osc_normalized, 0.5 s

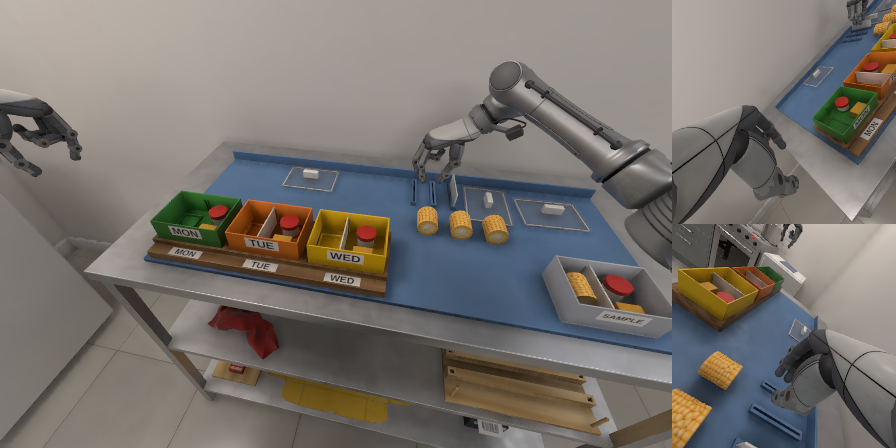R 739 -234 98, 1 6 -100, 20 98 6, 20, tips 16 33 134, 25 68 135, 7 69 135, -11 43 71. L 601 505 222, 0 -1 -100, -86 51 0, 28, tips 14 -20 134, 16 -82 135, 7 -47 80, -11 -44 71. Base. Head 0 42. Camera 139 1 487, 74 0 -67, 0 -100 0

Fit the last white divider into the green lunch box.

[0.165, -0.439, -0.083, 0.000, 0.000, 0.000, 0.62, 0.000, 0.000, 0.000, 0.000, 0.000, 0.000, 0.000, 0.000, 0.000, 0.000, 0.000, 0.000, 0.000, 0.000, 0.000, 0.000, 0.000, 0.000, 0.46, 0.000, 0.000, 0.000, 0.000, 0.000, 0.000, 0.000, 0.000, 0.000, 0.000, 0.000, 0.000, 0.000, 0.000, 0.000, 0.000, 0.000]
